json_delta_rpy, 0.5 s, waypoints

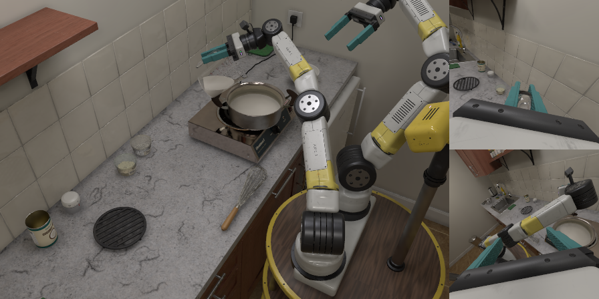R 263 -351 515, 42 74 -53, 80 -58 -16, 110. L 706 -219 391, 75 58 -31, 61 -79 0, 22. Camera -74 961 1205, 38 -64 -67, -86 -51 -1

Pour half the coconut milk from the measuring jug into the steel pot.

{"right": {"position": {"x": -0.2, "y": -0.1, "z": 0.0}, "rotation": {"roll": -0.1, "pitch": -0.1, "yaw": 0.0}}, "left": {"position": {"x": -12.9, "y": -9.1, "z": 3.2}, "rotation": {"roll": 4.7, "pitch": -6.0, "yaw": -0.2}, "grip": 0.00}}
